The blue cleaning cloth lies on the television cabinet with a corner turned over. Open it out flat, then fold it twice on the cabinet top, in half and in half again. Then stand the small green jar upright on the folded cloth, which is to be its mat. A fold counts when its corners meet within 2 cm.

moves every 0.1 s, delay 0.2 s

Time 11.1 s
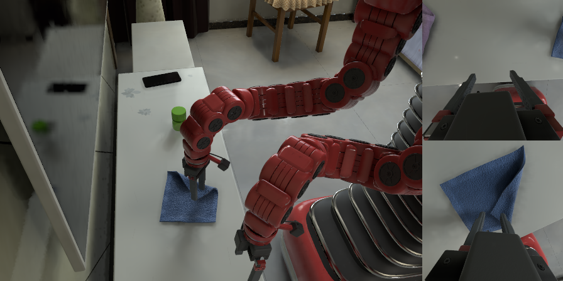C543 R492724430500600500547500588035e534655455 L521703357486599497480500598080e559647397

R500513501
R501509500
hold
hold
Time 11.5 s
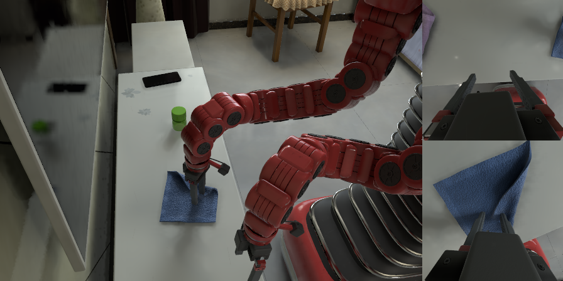C543 R492729430500600500546500589035e535658454 L521703357486599497480500598080e559647397

hold
R500501500500500500490
R500499500500501500490
R500498500499501500490
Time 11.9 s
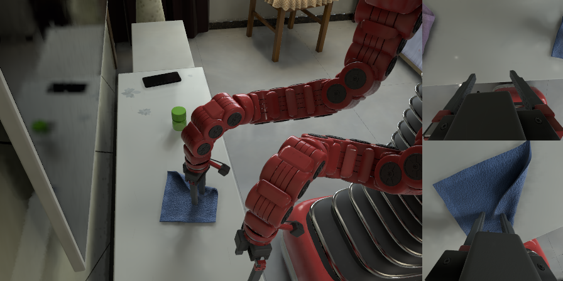C543 R492729430500600500546500589035e535658454 L521703357486599497480500598080e559647397

R500499499499502501490
R500499499499502501490
R500499500499502501490
R500500500499501500492
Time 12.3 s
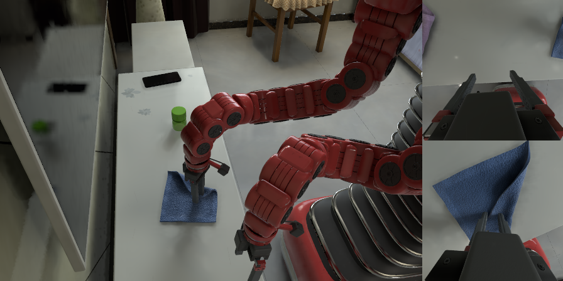C543 R492728430500600500547500588018e535658454 L521703357486599497480500598080e559647397

R501500500500500500493
R501500499500499500500
R501500499500498500500
hold
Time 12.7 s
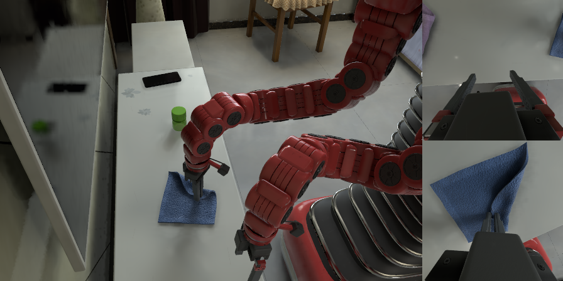C543 R492728430500600500548500588007e535658454 L521703357486599497480500598080e559647397

R501498500500498500500
R501492501
R502485503
R502481504499499500495
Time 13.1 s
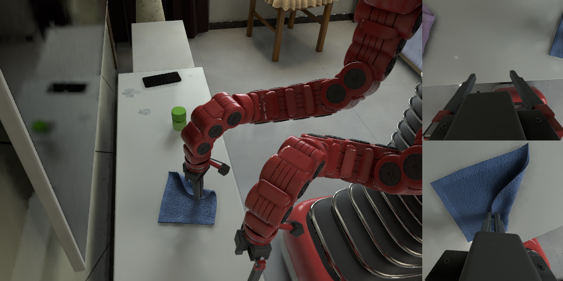C543 R492728430500600500547500589006e535658454 L521703357486599497480500598080e559647397

R503480504
R502485503
R501490501500500500500
hold
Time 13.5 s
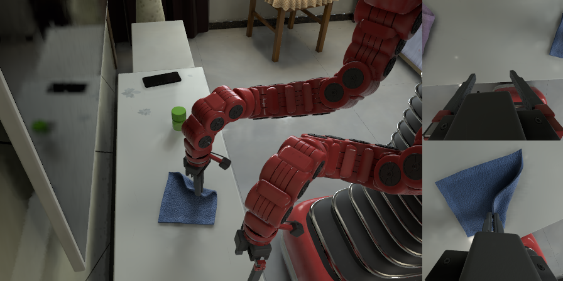C543 R493723431500600500546500589003e535656457 L521703357486599497480500598080e559647397

hold
R501499500
hold
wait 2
R504494507
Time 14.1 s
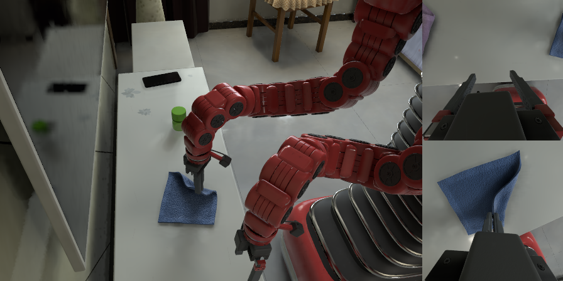C543 R493722431500600500546500589003e534655457 L521703357486599497480500598080e559647397

R509489515
R516487528
R522490536e514496545
R523498538e517498545
R522506534e517502537
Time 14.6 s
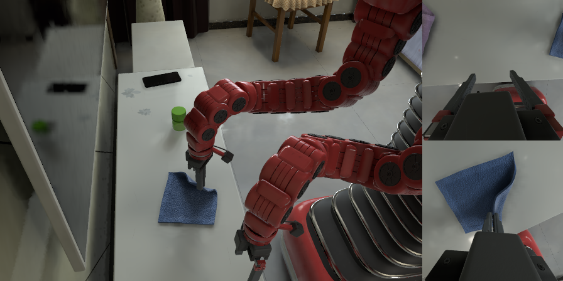C543 R494719435499600500546500589003e536654462 L521703357486599497480500598080e559647397

R518512527e516508527
R515516523e515513520
R512517519
R510516515500500500510
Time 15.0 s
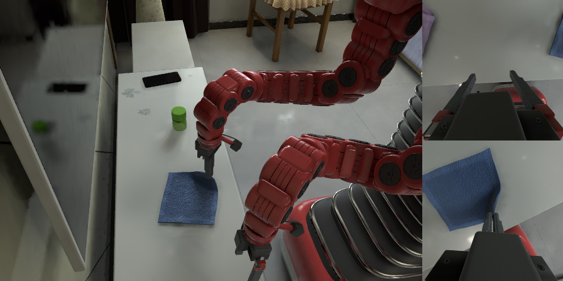C543 R501720446500600500546500589003e541654475 L521703357487599497480500598080e559647397

R507510511
R505505508500500500514
R503501505
R502498502500500500506
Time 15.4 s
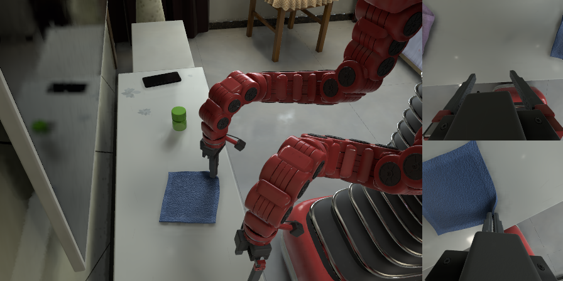C543 R504725451500600500546500589005e544658479 L521703357486599497480500598080e559647397

R501489501
R501480500500500500507
R500475499
R499475498
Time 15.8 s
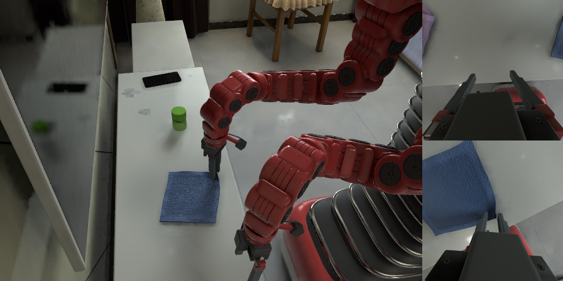C543 R504725452500600500546500589023e545658480 L521703357486599497480500598080e559647397

R499481497
R499488498
hold
hold
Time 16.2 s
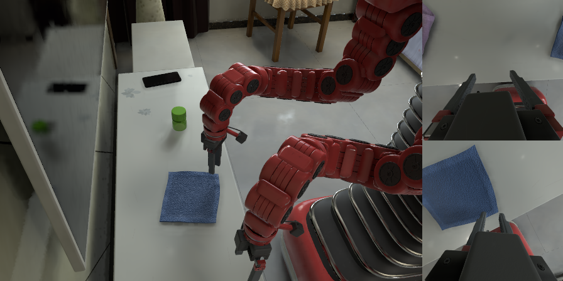C543 R504718452500600500546500589030e544654481 L521703357486599497480500598080e559647397

hold
R501499497500494500503
R502500493501487501504
R502500487501475501500
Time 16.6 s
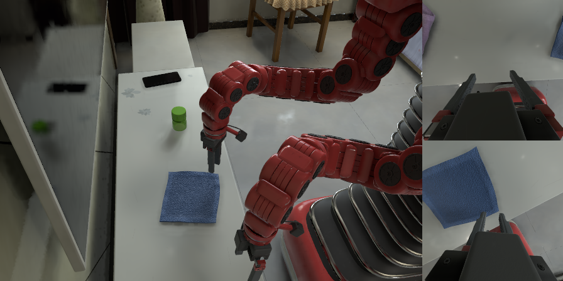C543 R504717452500600500546500589030e543654481 L521703357486599497480500598080e559647397

R503500483501466501500
R503500480501458501500
R503501479502454501500
R503501478502451501500
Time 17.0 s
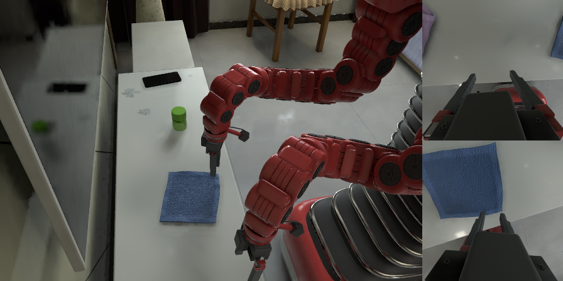C543 R505717448499600501521500598034e543654479 L521703357486599497480500598080e559647397

R503500478502450501500
R503500478502449501500
R502500478502449501500e499496487
R502500478502449502500e499496487
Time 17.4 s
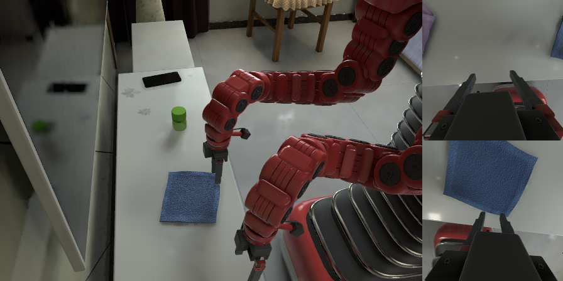C543 R506718441498600502470498595034e542654474 L521703357486599497480500598080e559647397

R502500478502450502500
R502500477501450502500
R503500477502450501500e500505485
R503501478502453501500e500507485
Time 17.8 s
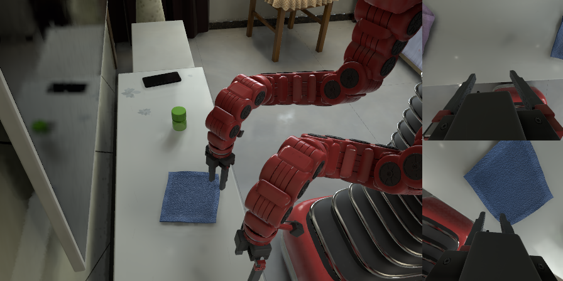C543 R506718435495600502425495566034e542654470 L521703357486599497480500598080e559647397

R503500480502458501500
R502500484501467501500
R502500488500477501500
R501500492500486500500
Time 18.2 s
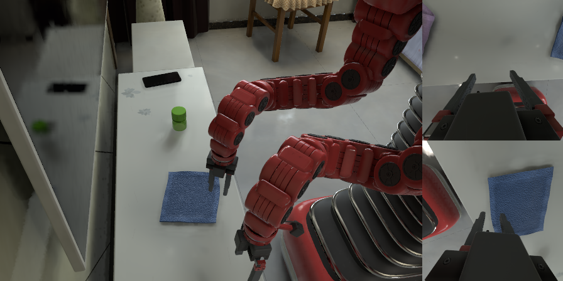C543 R507719428493600501403493522034e542655466 L521703357486599497480500598080e559647397

R501499496
hold
hold
hold
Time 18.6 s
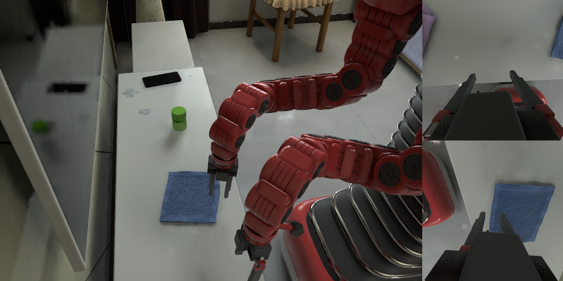C543 R507719425493600500400493506034e542655464 L521703357486599497480500598080e559647397

R501508500
R501517500
R501524500
R501524500
R501522500
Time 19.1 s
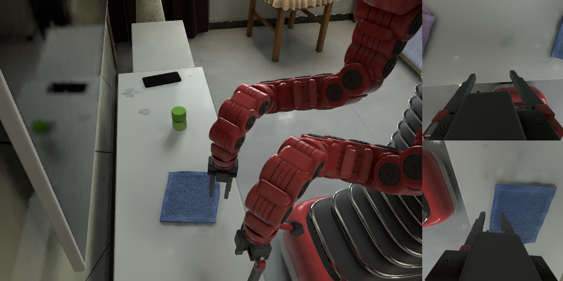C543 R507721425493600500400493506034e542656463 L521703357486599497480500598080e559647397

R501519501500500501492
R501513501500501501500
R501507501500501501483
R501502500500502500500
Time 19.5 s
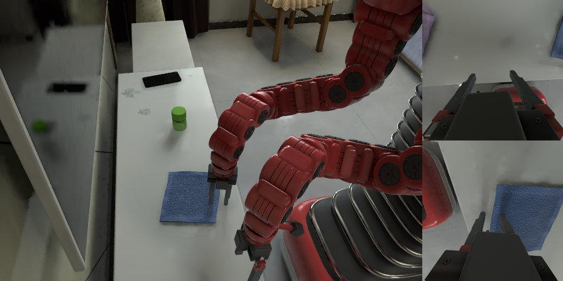C543 R507728425493600500400493506034e544660462 L521703357486599497480500598080e559647397

R501502500500502500491
R501502500500502499500
R500502500500502499495
R500502500500501499495
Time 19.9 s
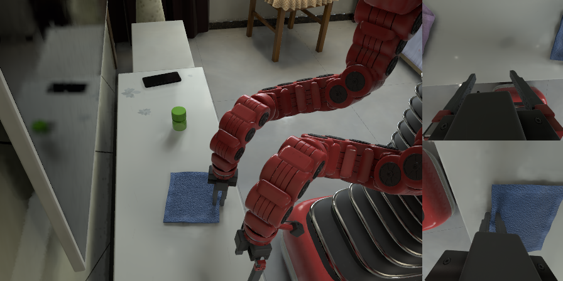C543 R507729425492600500401492508010e545661462 L521703357486599497480500598080e559647397

hold
R501503499500499500500
R502504499500498500500
hold
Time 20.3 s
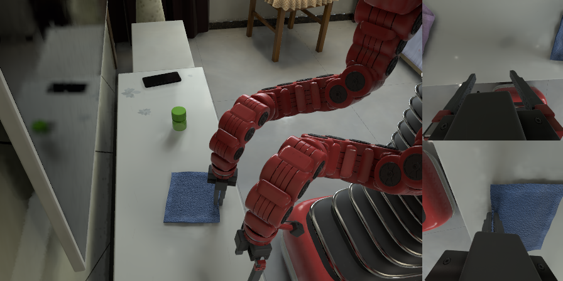C543 R507729426493600501401493509004e544661462 L521703357486599497480500598080e559647397

R502502499499498499500
R500495499499498499500
R499486499
R497479500
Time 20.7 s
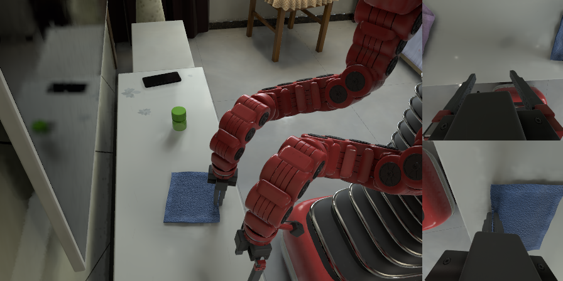C543 R507729425492600501401492507004e544661462 L521703357486599497480500598080e559647397

R497475500
R498481501
hold
hold
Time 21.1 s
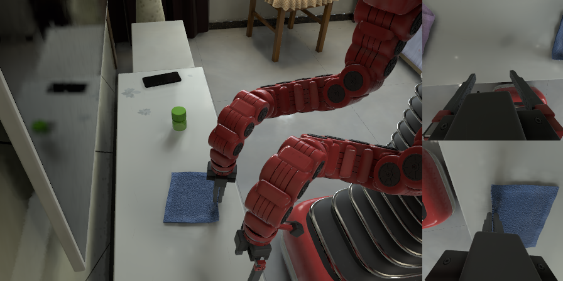C543 R506724425493600500400493506003e543658463 L521703357486599497480500598080e559647397

R500497500
hold
hold
R491493500
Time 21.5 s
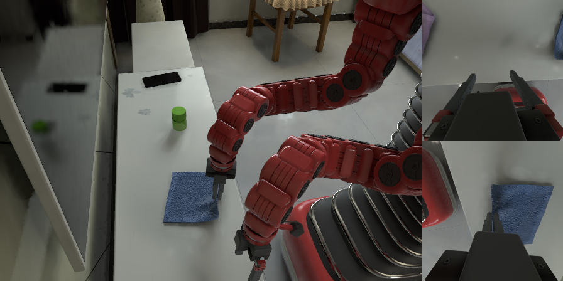C543 R506722425493600500400493506003e542657463 L521703357486599497480500598080e559647397

R481487499500500501500
R467483499
R456483499500500502500
R449492499
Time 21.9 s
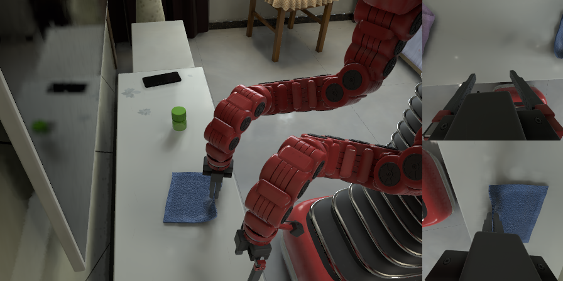C543 R503720425493600500400493506003e541656462 L521703357486599497480500598080e559647397

R445501498500500502500
R448512498501500502500
R452517498
R461518500
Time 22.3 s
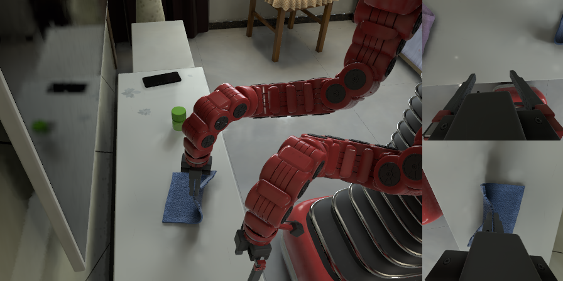C543 R487718425492600499401492507003e534652453 L521703357486599497480500598080e559647397

R467514500501499503500
R473509499
R476506500
R483505499
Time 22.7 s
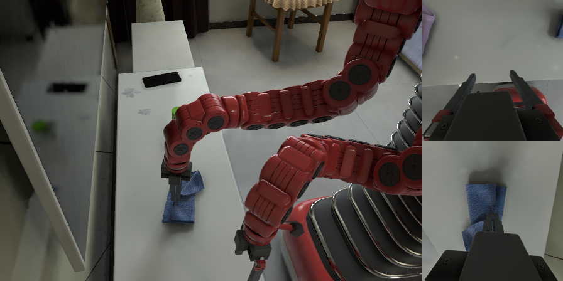C543 R474723424491600499401491507003e528649439 L521703357486599497480500598080e559647397

R491506500501500501510
R494503500
R496501501501500501514
hold
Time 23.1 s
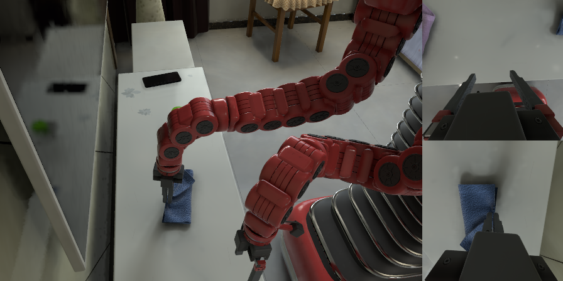C543 R469725424490600500401490506003e523646433 L521703357486599497480500598080e559647397

R499497501500500501503
R500492501
R501486500500500500507e500493499
R502479500e502490500
